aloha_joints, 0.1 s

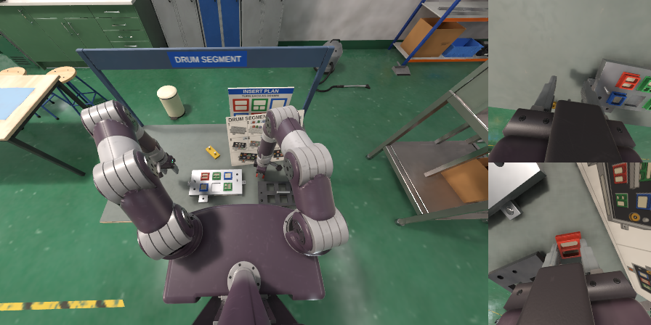R joints -13 59 27 88 1 7 -62, 416 -108 25, -1 0 -100, 96 -29 -1, 39. L joints 30 44 29 91 0 17 -29, 396 379 108, 0 0 -100, 0 -100 0, 50. Torso joints 889. Base. Camera 9 0 887, 48 -1 -88, -2 -100 0
[0.515, 0.764, 0.503, 1.580, -0.004, 0.293, -0.510, 0.53, -0.220, 1.024, 0.465, 1.528, 0.022, 0.130, -1.084, 0.42, 0.889, 0.000, 0.000, 0.000]

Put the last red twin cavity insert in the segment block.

[0.515, 0.765, 0.503, 1.579, -0.005, 0.294, -0.510, 0.53, -0.220, 1.022, 0.466, 1.529, 0.018, 0.129, -1.079, 0.31, 0.889, 0.000, 0.000, 0.000]
